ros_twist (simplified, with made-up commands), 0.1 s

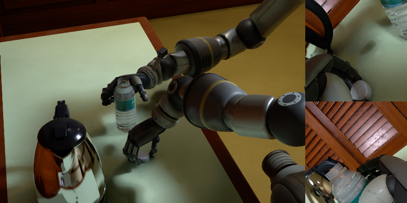R 673 -150 100, 28 96 0, 95 -28 11, 81, tips 13 -11 103, 17 89 104, 3 90 105, -11 90 102, -23 88 86. L 662 -20 14, 0 1 -100, -99 10 0, 29, tips 13 -20 104, 18 -62 105, 3 -61 105, -11 -55 102, -23 -57 92. Camera 864 897 818, -20 -80 -57, -96 26 -3

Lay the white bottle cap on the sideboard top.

right_twist: {linear: {x: -0.040, y: -0.135, z: 0.025}, angular: {x: 0.00, y: 0.00, z: 0.00}}
right_gripper: {position: 0.081}
right_thumb: {thumb_x: 0.000, thumb_y: 0.000, thumb_z: 0.000}
right_index: {index_x: 0.000, index_y: 0.000, index_z: 0.000}
right_middle: {middle_x: 0.000, middle_y: 0.000, middle_z: 0.000}
right_ring: {ring_x: 0.000, ring_y: 0.000, ring_z: 0.000}
right_little: {little_x: 0.000, little_y: 0.000, little_z: 0.000}
left_twist: {linear: {x: -0.006, y: 0.003, z: 0.079}, angular: {x: 0.00, y: 0.00, z: 0.00}}
left_gripper: {position: 0.039}
left_thumb: {thumb_x: 0.000, thumb_y: 0.046, thumb_z: 0.000}
left_index: {index_x: 0.000, index_y: -0.039, index_z: 0.000}
left_middle: {middle_x: 0.000, middle_y: -0.038, middle_z: 0.000}
left_ring: {ring_x: 0.000, ring_y: -0.046, ring_z: 0.000}
left_little: {little_x: 0.000, little_y: -0.046, little_z: 0.000}
